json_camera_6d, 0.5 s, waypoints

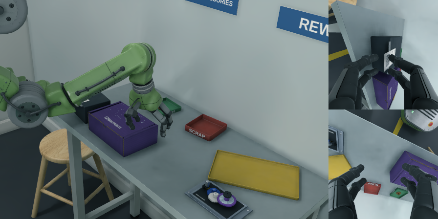R -44 50 1207, 10 74 67, -92 -19 35, 86, tips 18 -51 146, 18 51 147, -18 51 146, -18 -51 147. L -360 -27 1462, 66 27 70, 49 -86 -13, 22, tips 19 19 147, 18 -19 147, -18 -19 147, -18 19 147. Base. Camera 1581, 5 -87 -48
{"right": {"position": [-0.044, 0.050, 1.207], "rotation": [-0.388, 0.645, -0.659, -0.916, -0.195, 0.350], "gripper": 0.086, "thumb": [0.018, -0.051, 0.146], "index": [0.018, 0.051, 0.147], "middle": [-0.018, 0.051, 0.146], "ring": [-0.018, -0.051, 0.147]}, "left": {"position": [-0.360, -0.027, 1.462], "rotation": [-0.565, -0.425, 0.707, 0.490, -0.863, -0.127], "gripper": 0.022, "thumb": [0.019, 0.019, 0.147], "index": [0.018, -0.019, 0.147], "middle": [-0.018, -0.019, 0.147], "ring": [-0.018, 0.019, 0.147]}, "base": [0.000, 0.000, 0.000]}

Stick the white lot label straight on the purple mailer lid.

{"right": {"position": [-0.044, 0.050, 1.207], "rotation": [-0.388, 0.645, -0.659, -0.916, -0.195, 0.350], "gripper": 0.086, "thumb": [0.019, -0.051, 0.146], "index": [0.018, 0.050, 0.147], "middle": [-0.018, 0.051, 0.146], "ring": [-0.018, -0.051, 0.147]}, "left": {"position": [-0.353, -0.028, 1.468], "rotation": [-0.564, -0.424, 0.709, 0.490, -0.863, -0.127], "gripper": 0.015, "thumb": [0.019, 0.015, 0.147], "index": [0.018, -0.015, 0.147], "middle": [-0.018, -0.015, 0.147], "ring": [-0.018, 0.015, 0.147]}, "base": [0.000, 0.000, 0.000]}
